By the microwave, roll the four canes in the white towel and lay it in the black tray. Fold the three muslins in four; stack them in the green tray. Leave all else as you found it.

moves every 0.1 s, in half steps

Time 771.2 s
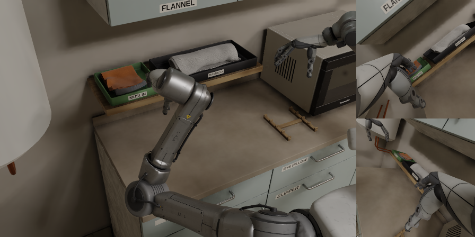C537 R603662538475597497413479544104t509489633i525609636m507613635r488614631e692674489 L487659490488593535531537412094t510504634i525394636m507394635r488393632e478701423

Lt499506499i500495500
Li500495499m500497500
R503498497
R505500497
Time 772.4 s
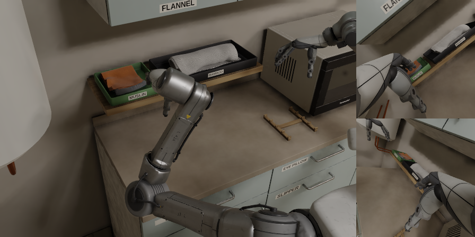C537 R603662538475597497413479544104t509489633i525610636m507613635r488614631e692674489 L487659490488593535531537412104t509510633i525388635m506387635r488387631e478701423

hold
hold
hold
hold
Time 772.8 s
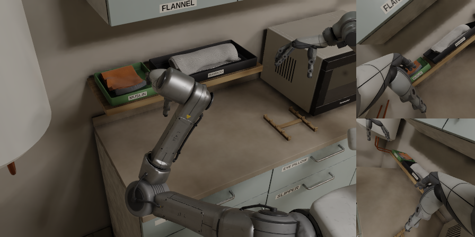C537 R603662538475597497413479544104t509489633i525610636m507613635r488614631e692674489 L487659490488593535531537412104t509510633i525388635m506387635r488387631e478701423

done
